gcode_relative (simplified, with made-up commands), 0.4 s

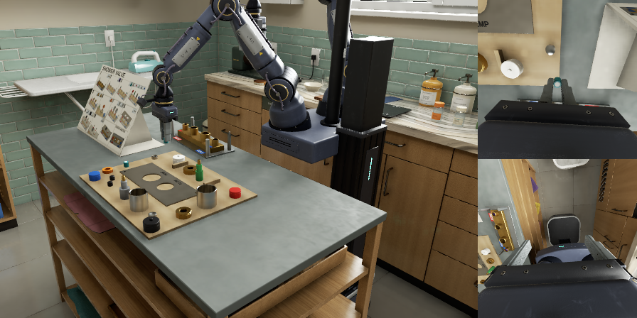R 371 70 346, 0 0 -100, 0 -100 0, 110. L 276 570 72, 1 0 -100, 100 -7 1, 16. Base. Camera -947 1272 563, 70 -60 -38, -65 -76 1

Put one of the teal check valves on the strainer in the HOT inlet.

T2 G91 G1 X61.5 Y-85.5 Z16.1 A0.0 B0.0 C0.0 S9.6
